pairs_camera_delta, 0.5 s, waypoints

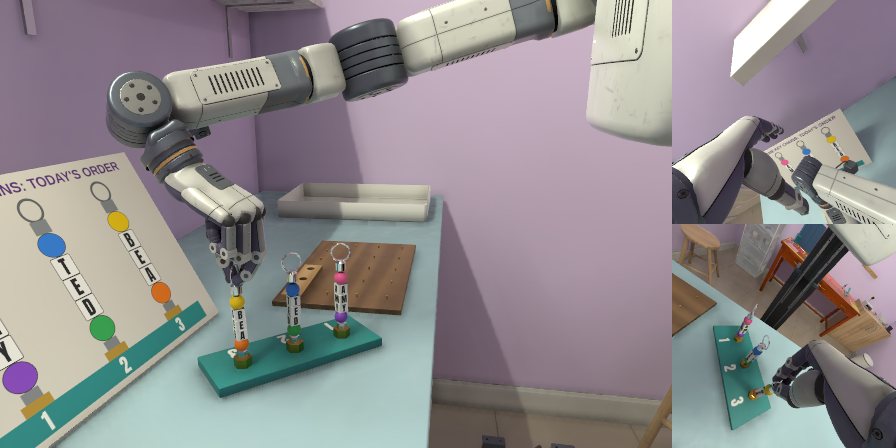R -122 59 639, 1 96 27, 96 6 -27, 0, tips 15 40 125, 24 51 126, 6 52 126, -10 40 66, -21 39 59. L -217 -290 586, 2 97 26, 98 4 -21, 96, tips 15 12 123, 21 -106 124, 4 -106 125, -13 -107 122, -28 -104 102. Camera 364, -2 -97 -26

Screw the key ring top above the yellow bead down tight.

R: position x=+0 y=+0 z=+2 rotation rx=+0.6 ry=+57.7 rz=+15.7 thumb thumb_x=+3 thumb_y=+22 thumb_z=-9 index index_x=-3 index_y=-11 index_z=-5 middle middle_x=-1 middle_y=-10 middle_z=-6 ring ring_x=+0 ring_y=+0 ring_z=-5 little little_x=+0 little_y=+0 little_z=-3 | L: position x=+0 y=+0 z=+1 rotation rx=-0.1 ry=+0.0 rz=+0.0
